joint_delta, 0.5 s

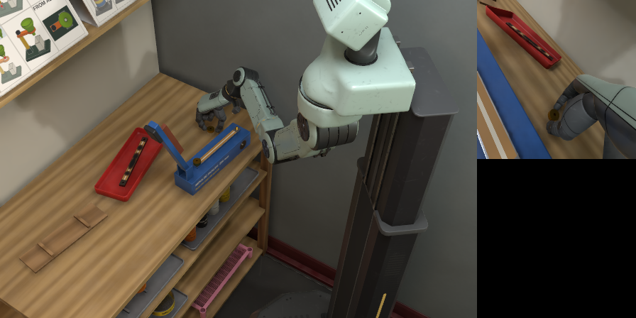R joints 80 33 61 33 -76 -63, 310 -608 20, 0 0 -100, 94 -33 0, 16, tips 20 31 148, 20 80 150, 8 52 89, -13 48 79. Torso joints 690. Base. Camera 405 981 1531, -8 -68 -73, -99 12 0

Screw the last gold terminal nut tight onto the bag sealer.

R500500500500500500484t501509498i502490498m500500497r500500497
